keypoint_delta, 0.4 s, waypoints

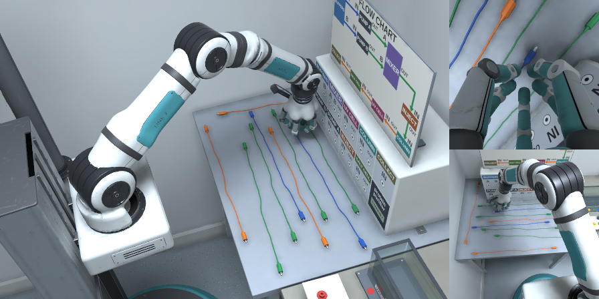R 122 1103 1145, -7 97 22, 100 7 -2, 24, tips 0 -20 147, 19 -6 146, 11 16 146, -11 16 146, -19 -6 147. Camera 1170, -7 72 69, 99 10 0

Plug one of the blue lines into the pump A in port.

R495547521497499500506499501t500500500i500500500m500501500r500501500l500500500
